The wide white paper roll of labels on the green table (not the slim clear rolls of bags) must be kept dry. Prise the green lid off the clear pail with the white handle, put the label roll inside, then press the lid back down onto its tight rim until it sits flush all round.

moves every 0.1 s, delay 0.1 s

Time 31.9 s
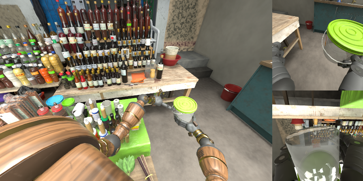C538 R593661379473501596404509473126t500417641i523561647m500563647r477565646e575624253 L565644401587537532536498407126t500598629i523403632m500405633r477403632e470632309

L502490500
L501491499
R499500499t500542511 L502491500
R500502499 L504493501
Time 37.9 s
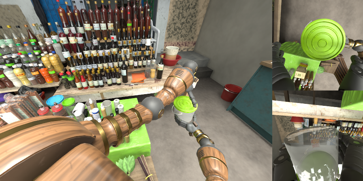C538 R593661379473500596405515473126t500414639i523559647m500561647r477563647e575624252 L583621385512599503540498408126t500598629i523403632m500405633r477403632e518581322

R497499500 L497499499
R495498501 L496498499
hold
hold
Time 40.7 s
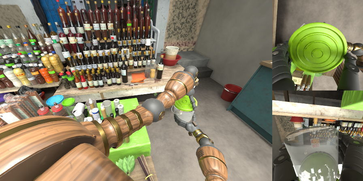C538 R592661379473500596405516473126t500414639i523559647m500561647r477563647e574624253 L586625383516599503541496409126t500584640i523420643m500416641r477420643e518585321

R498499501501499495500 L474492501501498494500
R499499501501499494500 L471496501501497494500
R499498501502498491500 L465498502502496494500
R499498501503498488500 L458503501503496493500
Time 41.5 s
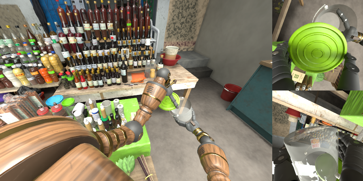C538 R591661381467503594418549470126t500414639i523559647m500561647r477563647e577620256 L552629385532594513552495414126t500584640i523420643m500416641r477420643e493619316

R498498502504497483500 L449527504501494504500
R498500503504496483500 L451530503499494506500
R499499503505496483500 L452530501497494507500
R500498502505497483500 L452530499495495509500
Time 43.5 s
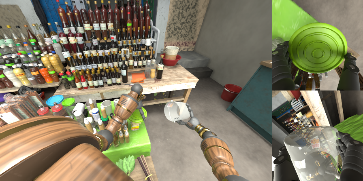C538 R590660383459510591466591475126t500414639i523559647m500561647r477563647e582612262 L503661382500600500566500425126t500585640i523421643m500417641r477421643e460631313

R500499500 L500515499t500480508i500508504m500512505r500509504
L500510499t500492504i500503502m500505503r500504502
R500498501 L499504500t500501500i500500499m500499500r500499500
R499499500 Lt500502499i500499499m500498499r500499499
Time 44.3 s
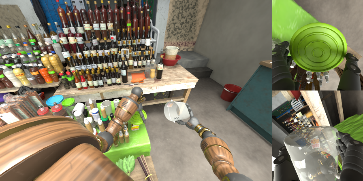C538 R590660383459510591466591475126t500414639i523559647m500561647r477563647e583611263 L502666383499600500566500425126t500590636i523414639m500411638r477414639e460632312

Lt500506495i500493495
R501499499500501500500 Lt500502498
Li500499499
hold
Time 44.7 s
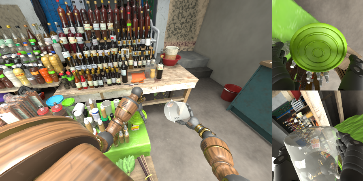C538 R590660383460510591466591475126t500414639i523559647m500561647r477563647e582613262 L503666383499600500566500425126t500595632i523407634m500406634r477407634e460632312

hold
hold
hold
hold
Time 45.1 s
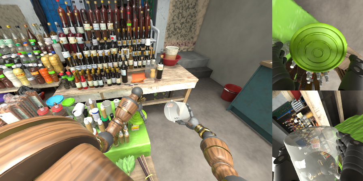C538 R590660383460510591466591475126t500414639i523559647m500561647r477563647e582613262 L503666382499600500566500425126t500595632i523407634m500406634r477407634e460632312

R499499499 L501499499
R499498499m500474501r500472502 L501498499
hold
R502500500 L502500500
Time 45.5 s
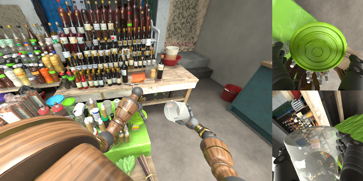C537 R590660383460510591466591475126t500414639i523559647m500561647r477563647e582613262 L503666383499600500566501425126t500595632i523407634m500406634r477407634e461632312

hold
R501499499 L500499500
L499490500503500499500
L499479500506500497500t500498502i500503502m500503502r500502502
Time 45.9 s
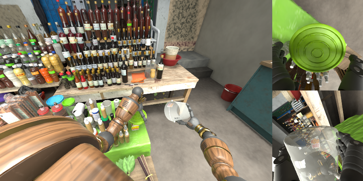C538 R591660383460510591466591475126t500414639i523559647m500561647r477563647e582613261 L503664383500600502566501425126t500595632i523407634m500406634r477407634e461632312

L501471506509501498500t500489508i500511508m500511508r500511508
L503467516511502500500t500488509i500512508m500512508
L505470532510504505500t500487509i500513508m500512508r500511507
R499500500 L503476546507505511500t500488508i500512507m500513507r500514507
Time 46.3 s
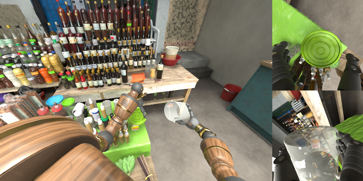C538 R591660383460510591466591475126t500414639i523559647m500561647r477563647e582614261 L505651391499599516563513424126t500585639i523418642m500417641r477417642e463629316

L497481553502505515500t500487506i500511505m500512505r500513505
R499499501 L487483554499506516500t500487504i500510503m500511503r500512503
R499499500 L473485550497507514500i500508501m500508501r500508501
R499499499 L462487543495507512500i500506500m500506500r500506500
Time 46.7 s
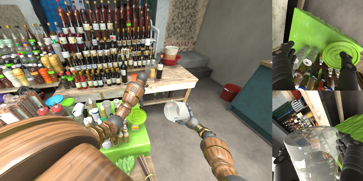C538 R590660383460510591466591475126t500414639i523559647m500561647r477563647e581613261 L498644413479596516552525418122t500571645i523431647m500431646r477432646e473613330

L454489535494507509500i500505500m500505500r500504500
L447492529494506505500t500499499
R500498499 L445494523494506502500t500498499
R502499499 L446496520495506501500t500497499
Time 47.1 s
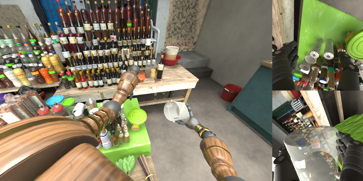C538 R590660383460510591466591475126t500414639i523559647m500561647r477563647e582613262 L477640427472596509541520411115t500569645i523436647m500436646r477436647e467600341

L445497517497507500500t500498500i500502500m500502500r500502500
L444498515498507499500i500501500m500501500r500501500
L442498512499507499500t500499500
L441498509500507498500i500499500m500499500r500499500
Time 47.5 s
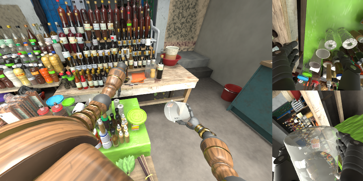C538 R590660383460510591466591475126t500414639i523559647m500561647r477563647e582613261 L452640433474596508532516407112t500567645i523437647m500437646r477437647e454594345

L439499506501507498500
L439500503501508498500t500499500
L441501499501508499500
L441501495501508499500
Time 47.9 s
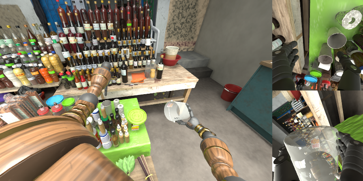C538 R590660383460510591466591475126t500414639i523559647m500561647r477563647e582613261 L426640435477597511521516404112t500565645i523436647m500436646r477436647e436593343

L442502490500508499500
L443503484499507499500
L446505477498507500500
R501499500 L449506471496506501500
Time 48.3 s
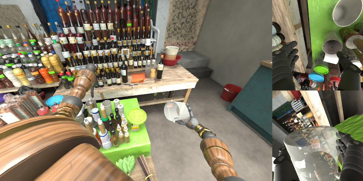C538 R590660383460510591466591475126t500414639i523559647m500561647r477563647e582613261 L401642428480597513510515402112t500565645i523436647m500436646r477436647e416593335

L453506465493506501500
L457506462491506501500
L465505465491505501500
L473504471493503501500
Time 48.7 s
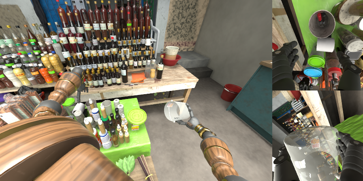C538 R590660383460510591466591475126t500414639i523559647m500561647r477563647e582613262 L383645413478598503501504400112t500565645i523436647m500436646r477436647e399589325

L484502482496502501500
hold
L500500499499500500500
hold
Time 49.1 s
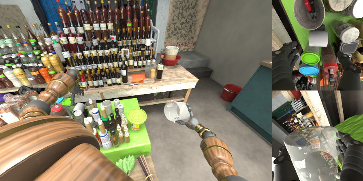C538 R590660383460510591466591475126t500414639i523559647m500561647r477563647e582613262 L378645408477597500499500400112t500565645i523436647m500436646r477436647e394586322

hold
L498509499i500501500m500501500r500501500
L496519499500499500500t500499500i500500499
L495527499t500496501i500502501m500503501r500502501
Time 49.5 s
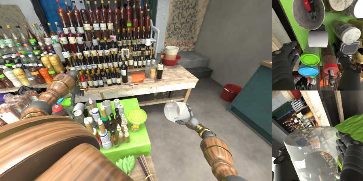C537 R590660383460510591466591475126t500414639i523559647m500561647r477563647e582613262 L378649408478597500500500400111t500565645i523437647m500437646r477437647e396589323

L495531500t500497500i500502500m500503500r500502500
L495531499t500497501i500503501m500503501
Rm500473502r500471502 L496527499t500499500i500502500m500501500r500502500
L496522499t500498500m500502500
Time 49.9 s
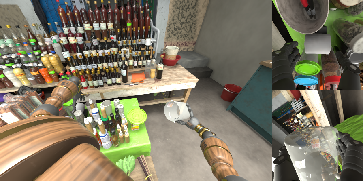C538 R590660383460510591466591475126t500414639i523559647m500561647r477563647e582613262 L376663408478597499500499400105t500562646i523439647m500440647r477439647e401594324

L496520499t500500499m500500499
L497516499t500497500i500502500m500502500r500503500
L498511500t500499500m500503500
Lt500490500i500510500m500511500r500511500
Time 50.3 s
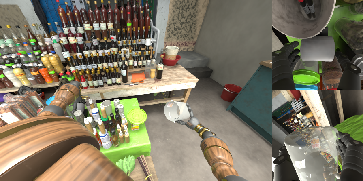C538 R590660383460510591466591475126t500414639i523559647m500561647r477563647e582613262 L374670408478597499500499400101t500560645i523441647m500441647r477441647e404597325

L500501500t500490500i500511500m500512500r500512500
L500499500501499500500t500491500i500511500m500512500r500511500
Lt500494500i500511500m500512500r500511500
Lt500495500i500511500m500512500r500512500
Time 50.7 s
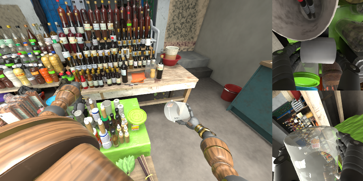C538 R590660383460510591466591475126t500414639i523559647m500561647r477563647e582613262 L374670408478597500501500400078t500552645i523453647m500456647r477454647e404597325

Lt500505500i500499500m500512500r500499500
Lt500501500i500500499m500499500r500500499
Lt500493500i500502500m500498500r500502500
Lt500485500i500506500m500500499r500507500
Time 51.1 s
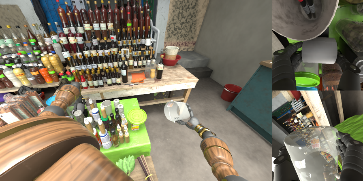C538 R590660383460510591466591475126t500414639i523559647m500561647r477563647e582613262 L374670408478597500501500400075t500554645i523454647m500461647r477455646e404597325

Li500507500m500504499
Lt500486499i500511499m500509499r500511499
L500498500i500512499m500509499r500512499
L500490500i500512499
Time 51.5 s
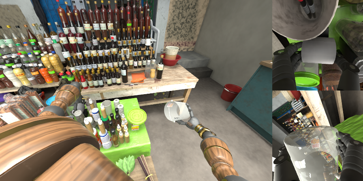C538 R590660383460510591466591475126t500414639i523559647m500561647r477563647e582613262 L374670408478597500501500400067t500548645i523456646m500463646r477457647e404597325

L501479500t500489500
L503468500500501500500
L504460501
L508459504
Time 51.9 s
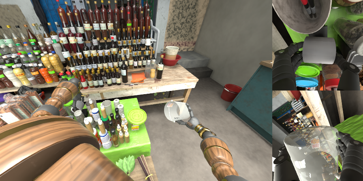C538 R590660383460510591466591475126t500414639i523559647m500561647r477563647e582613262 L375658408477597500500500400064t500547645i523458646m500465646r477459647e398592323

L513461509500499500500
L522461516501498500500
L531461521502497500500
L539464523503497499500
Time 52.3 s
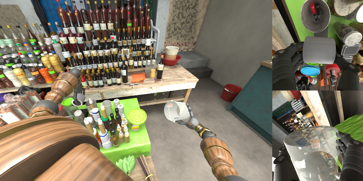C538 R590660383460510591466591475126t500414639i523559647m500561647r477563647e582613262 L385641414477597501503502400063t500547645i523458646m500466646r477460647e403589328

R500499499 L543468522504497498500
L547473520504497498500
R499499500 L550479519504497498500
R499500500 L552485517503497498500
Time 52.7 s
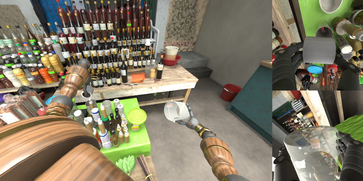C538 R590660383460510591466591475126t500414639i523559647m500561647r477563647e582612262 L405629424480598506507508401063t500547645i523458646m500466646r477460647e416590337

L554489514502496498500
L557493511502496498500
L558496508502497498500
L559498505501497498500
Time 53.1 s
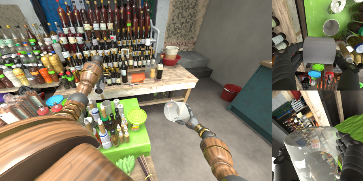C538 R590660383460510591466591475126t500414639i523559647m500561647r477563647e582613262 L430626430483598508513510401063t500547645i523458646m500466646r477460647e432592343

R501499499 L560500503501497498500
L559501500501497498500
L558501498502497498500
L558502495502498498500
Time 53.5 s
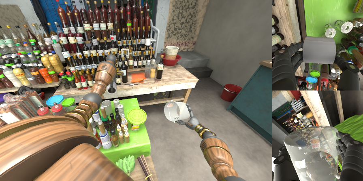C538 R590660383460510591466591475126t500414639i523559647m500561647r477563647e582613261 L456627430485598509518512402063t500547645i523458646m500466646r477460647e448594344

L558502493502498498500
R500499500 L558503491502497497500
L558503488502497496500
L556503485503498495500
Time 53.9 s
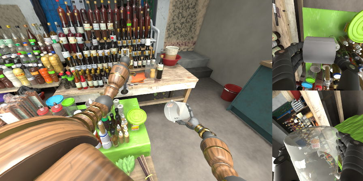C538 R590660383460510591466591475126t500414639i523559647m500561647r477563647e581613261 L481628426489599511523514404063t500547645i523458646m500466646r477460647e463598342

L554503483504498494500
R500499499 L554504480505498493500
R501500500 L554506477505498490500
L552507472506499487500i500508499m500503500
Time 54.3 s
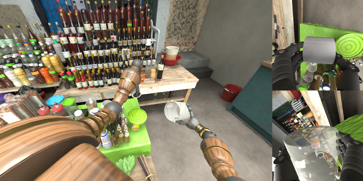C538 R590660383460510591466591475126t500414639i523559647m500561647r477563647e582613261 L506630418499598518527518405063t500547645i523458646m500466646r477460647e472606336

L547506468507500484500
L542506462507500481500
L537507459507501478500
L531509458506501475500
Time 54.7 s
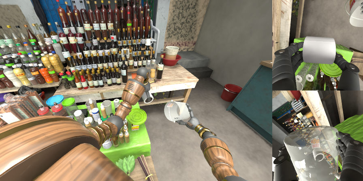C538 R590660383460510591466591475126t500414639i523559647m500561647r477563647e582613262 L526633403526592529533520408064t500547645i523458646m500466646r477460647e471622323

R499499500 L526510458506502473500
L522509459505503473500
L520508460503503473500
L520507461502503472500
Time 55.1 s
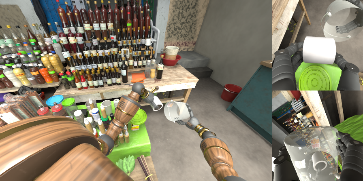C538 R590660383460510591466591475126t500414639i523559647m500561647r477563647e582613261 L537637385560573534536513408064t500547645i523458646m500466646r477460647e458636304

R500498499 L520507462502502472500
L517506469501501476500
L512505478500501482500
L507503488499500490500
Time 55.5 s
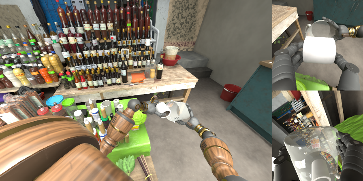C538 R590660383460510591466591475126t500414639i523559647m500561647r477563647e582612262 L545639371582547533537501407063t500547645i523458646m500466646r477460647e450643288

hold
hold
hold
hold
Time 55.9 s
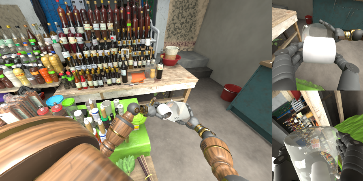C538 R590660383460510591466591475126t500414639i523559647m500561647r477563647e582612262 L546639370583545533538500407063t500547645i523458646m500466646r477460647e449643287

R500500499 L508503502
L516506505501501500500
L523508508
R502499500 L526510510
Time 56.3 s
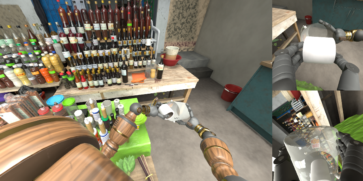C537 R591660383460510591466591475126t500414639i523559647m500561647r477563647e582613262 L552642373583545533537500407063t500547645i523458646m500466646r477460647e457643287

Rt500540512m500472501r500470502 L526510510
R499499499 L524509508
L521508507
L520507507
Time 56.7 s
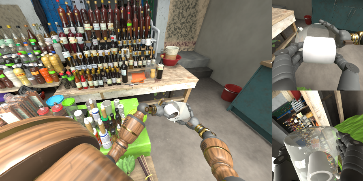C538 R591660383460510591466591475126t500414639i523559647m500561647r477563647e582614261 L563647377583545533536500407063t500547645i523458646m500466646r477460647e468642289

R500499500 L519507507
L517507507
R499499500 L514506506
L511504504t500492500i500506500m500502500r500506499
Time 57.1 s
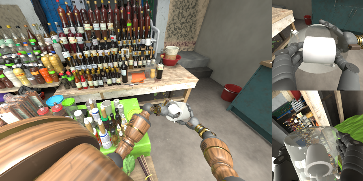C538 R590660383460510591466591475126t500414639i523559647m500561647r477563647e581613261 L571650380583545533537500407063t500547645i523458646m500466646r477460647e475640291

L506502502t500497500i500502500m500501500r500502500
Lt500501500i500499500m500499500r500499500
R500498499 L499498499t500502500i500498500m500498500r500498500
R500499499 Lt500503500i500497500m500497500r500497500
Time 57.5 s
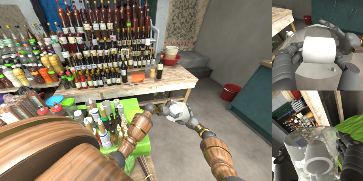C537 R590660383460510591466591475126t500414639i523559647m500561647r477563647e582613262 L572651381583545533537500407067t500549645i523457647m500464646r477458646e477639291

R500500500 Lt500504500i500496500m500496500r500496500
Lt500511500i500488500m500481500r500488500
R499499500 Lt500512500i500486499m500483500
Lt500513499i500485499
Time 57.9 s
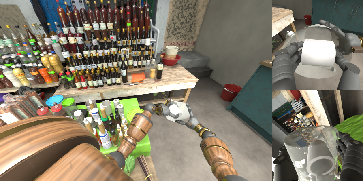C538 R590660383460510591466591475126t500414639i523559647m500561647r477563647e582612262 L572651381583545533537500407085t500552646i523454648m500450647r477451647e477639291

L499499499t500513498i500484498m500496500r500493500
Lt500514497i500483497m500498500r500492499
R501499498 L501499499t500515496i500483496r500492499
Lt500517496i500481496m500498500r500491499
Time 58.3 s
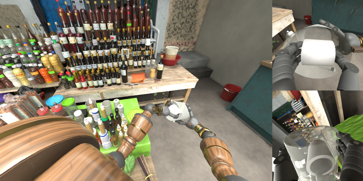C538 R590660383460510591466591475126t500414639i523559647m500561647r477563647e582613262 L572651380583545533537500407088t500553646i523453648m500447647r477450648e477639291

R500499499 Lt500519495i500480495m500497500r500490498
Lt500521495i500479495r500489498
Lt500522494i500477494r500488498
Lt500523493i500476493
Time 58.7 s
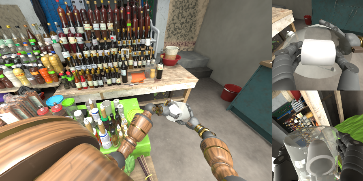C538 R590660383460510591466590475126t500414639i523559647m500561647r477563647e581613261 L572651380583545533537500407089t500554646i523453648m500447647r477450648e477639291

R499498499 L499498499t500523493i500475493m500496499r500487497
Lt500525492i500473492r500486497
R501499499 Li500472492r500485497
Lt500527491i500470491r500484496
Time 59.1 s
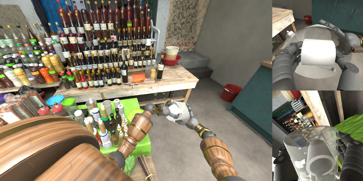C538 R590660383460510591466591475126t500414639i523559647m500561647r477563647e581613261 L572651380583545533537500407089t500554646i523453648m500447647r477450648e477639291

Li500469490m500495499r500483496
R500499499 Lt500529490i500468490r500482496
Li500466489r500481496
Lt500531489i500465489m500495499
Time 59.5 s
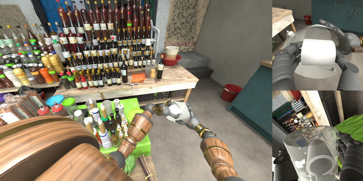C538 R591660383460510591466591475126t500414639i523559647m500561647r477563647e582613261 L573651380583545533537500407089t500554646i523453648m500447647r477450647e477639291

Lt500531488i500464488m500494499r500480495
R499499500 Lt500532488i500462487r500479495
Li500461486
Li500460486r500478495
Li500460485m500494499r500478494
